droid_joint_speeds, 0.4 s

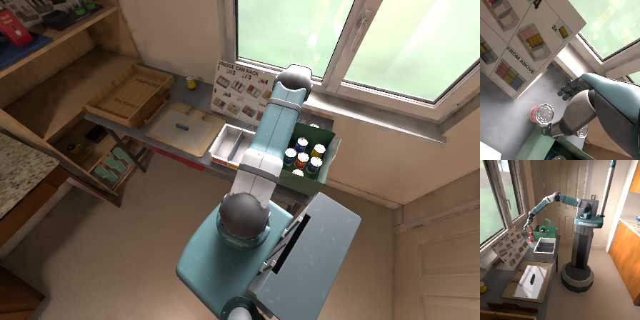R joints 75 65 64 28 0, 251 -654 972, -6 24 -97, 25 -94 -25, 70, tips 15 4 124, 21 90 125, 4 89 125. Torso joints 805. Base. Head -52 58. Camera -18 118 1742, 32 -42 -85, -79 -61 0

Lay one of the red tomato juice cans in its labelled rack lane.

[0.03, 0.22, -0.11, -0.13, 0.01, 0.27, 0.000, 0.000, 0.000, 0.000, 0.000, 0.000, 0.000, 0.000, 0.000, 0.000, 0.000, 0.000, 0.000, 0.00, 0.00]
